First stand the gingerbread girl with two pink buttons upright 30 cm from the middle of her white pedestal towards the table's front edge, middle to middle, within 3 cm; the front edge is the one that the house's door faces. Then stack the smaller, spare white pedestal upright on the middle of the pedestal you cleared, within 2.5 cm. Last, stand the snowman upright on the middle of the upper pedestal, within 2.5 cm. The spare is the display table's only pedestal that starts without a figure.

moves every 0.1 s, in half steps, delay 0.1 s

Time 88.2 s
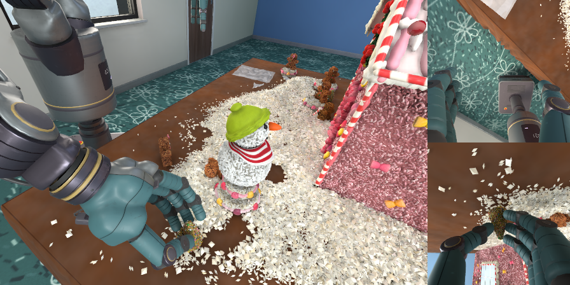C538 R492611311559579514485494599026t500473731i537524733m500528735r463523733e365493362 L482555618500600500517500401202t500620732i537383734m500383734r463383734e383418601

R585504513t500501500i500500501
R584502516
R578504517t500501500i500501501m500497499
R561502515r500501500
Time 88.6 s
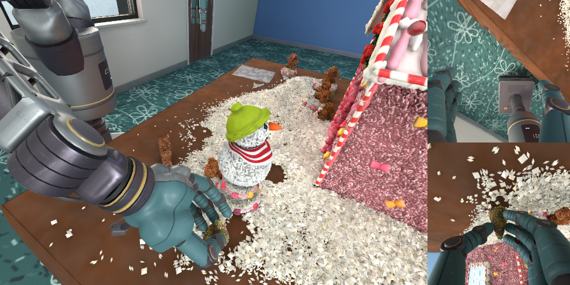C538 R509613313559579518479494598026t500473732i537524734m500528735r463525734e381504366 L482555618500600500516500401202t500620732i537383734m500383734r463383734e383417601

R540502510t500500499
R518496504
R504494503i500501500
R499494503t500501500 L498496501
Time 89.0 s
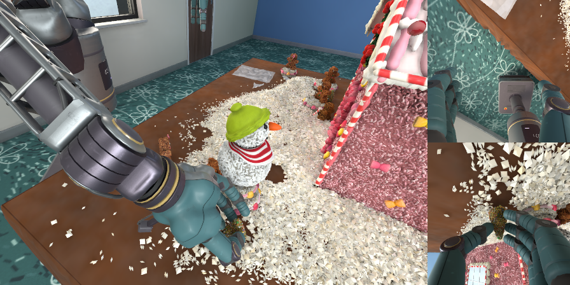C538 R517615314559579516480495598027t500472732i537524734m500527735r463525734e385506368 L482555618500600500516500401202t500620732i537383734m500383734r463383734e383417601

Rt500503500i500500499r500499500
Rt500505499i500498499m500496499r500498499 L498498501
R502498504
R507500505t500503499i500499500r500499500
